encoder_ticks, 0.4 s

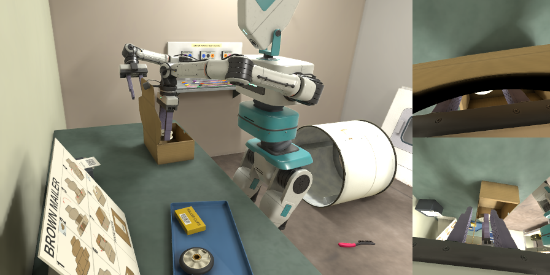R joints 87 50 -68 52 -59 100 -79, 558 -312 199, 2 71 -71, -100 3 0, 41. L joints 107 0 -107 67 106 -79 63, 526 -35 103, 10 1 -99, -2 -100 -1, 69. Torso joints 349. Base. Camera 883 1075 554, -41 -83 -37, -90 43 4
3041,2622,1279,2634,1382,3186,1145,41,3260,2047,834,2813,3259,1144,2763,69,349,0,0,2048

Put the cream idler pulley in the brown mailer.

3040,2622,1280,2634,1382,3185,1144,41,3175,2029,778,2806,3208,1233,2779,80,350,0,0,2048
